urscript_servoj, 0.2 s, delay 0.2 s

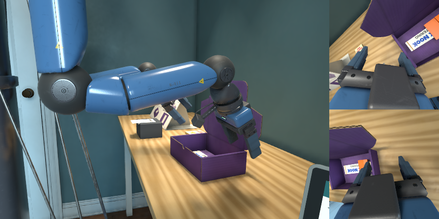R joints 4 -7 109 10 -74 -3, 501 -211 120, 49 12 -87, 0 -99 -14, 80. L joints -14 -14 116 -4 -60 -37, 492 130 150, 67 -10 -73, -60 -65 -47, 91. Torso joints 762. Base. Camera 97 -676 309, 35 92 -16, 93 -36 0
servoj([0.0737, -0.1147, 1.9022, 0.1670, -1.2885, -0.0472]) # right
rq_move(39) # right
servoj([-0.2364, -0.2358, 2.0178, -0.0716, -1.0396, -0.6531]) # left
rq_move(9) # left
set_torso([0.762])
set_base([0.000, 0.000, 0.0000])

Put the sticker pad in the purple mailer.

servoj([0.0739, -0.1125, 1.8989, 0.1674, -1.2884, -0.0473]) # right
servoj([-0.2169, -0.2099, 1.9946, -0.0739, -1.0648, -0.6239]) # left
rq_move(1) # left
